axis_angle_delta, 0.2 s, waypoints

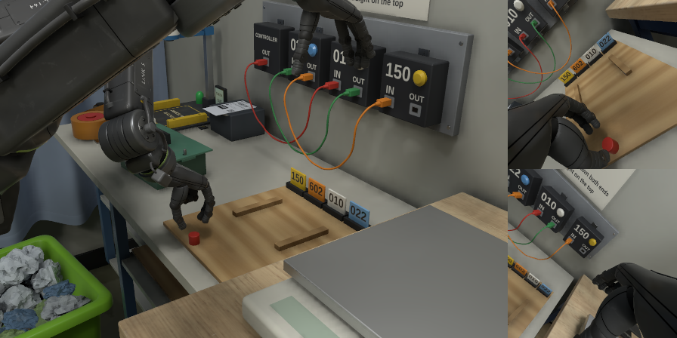R 544 -170 345, 0 0 -100, 100 0 0, 81, tips 13 -10 103, 18 89 104, 3 90 105, -11 90 102, -24 88 86. L 401 1 56, 0 1 -100, -99 -15 0, 30, tips 13 -18 104, 20 -60 106, 5 -60 105, -8 -34 55, -17 -33 50. Base. Camera 75 -754 512, 47 79 -40, 86 -52 -1

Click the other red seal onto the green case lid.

right position: 0.0 0.0 0.0
left position: 0.0 -0.2 -0.2; rotation: -0.95 -0.01 -0.32 0.4; gripper: 2.9; thumb: 0.0 0.0 0.0; index: 0.0 0.0 0.0; middle: 0.0 0.0 0.0; ring: 0.0 0.0 -0.1; little: -0.1 0.0 -0.1
base: 0.0 0.0 0.0
